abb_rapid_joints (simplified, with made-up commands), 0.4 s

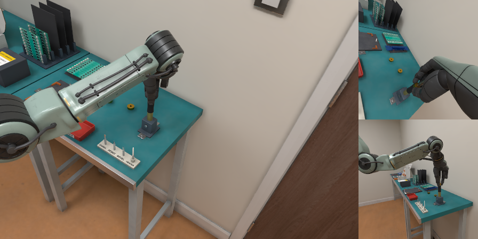R joints 40 26 83 30 -87 -52, 614 -299 150, 0 0 -100, 96 28 0, 9, tips 20 41 148, 31 70 149, 8 69 149, -14 51 67. Torso joints 717. Camera -31 -483 702, 72 10 -69, 25 -96 13
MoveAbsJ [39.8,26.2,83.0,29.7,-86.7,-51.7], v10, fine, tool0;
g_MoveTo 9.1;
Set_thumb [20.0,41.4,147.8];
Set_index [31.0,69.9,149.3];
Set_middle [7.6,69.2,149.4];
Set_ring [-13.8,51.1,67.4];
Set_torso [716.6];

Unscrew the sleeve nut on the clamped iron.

MoveAbsJ [40.7,38.2,62.5,37.5,-99.5,-85.1], v300, fine, tool0;
g_MoveTo 0.0;
Set_thumb [21.2,59.5,141.6];
Set_index [29.3,61.0,146.5];
Set_middle [7.1,61.3,145.2];
Set_ring [-13.8,51.2,67.4];
